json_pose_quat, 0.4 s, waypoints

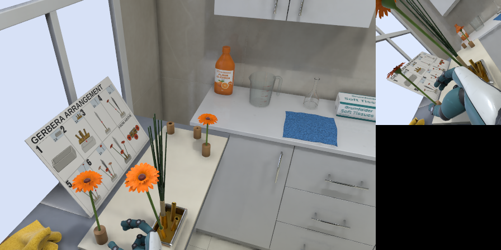R 676 -331 127, 92 -37 -10, -36 -93 10, 38, tips 15 20 125, 24 73 125, 7 73 125, -10 40 66, -21 39 59. Base. Camera 476 103 759, 7 -82 -57, -100 -8 0
{"arm": {"position": [0.676, -0.331, 0.127], "rotation": [0.159, 0.735, -0.105, 0.650], "gripper": 0.038, "thumb": [0.015, 0.020, 0.125], "index": [0.024, 0.073, 0.125], "middle": [0.007, 0.073, 0.125], "ring": [-0.010, 0.040, 0.066], "little": [-0.021, 0.039, 0.059]}, "base": [0.000, 0.000, 0.000]}

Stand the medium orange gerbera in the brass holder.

{"arm": {"position": [0.707, -0.369, 0.151], "rotation": [0.146, 0.728, -0.157, 0.651], "gripper": 0.039, "thumb": [0.015, 0.019, 0.124], "index": [0.023, 0.074, 0.125], "middle": [0.006, 0.074, 0.125], "ring": [-0.010, 0.040, 0.065], "little": [-0.021, 0.039, 0.060]}}
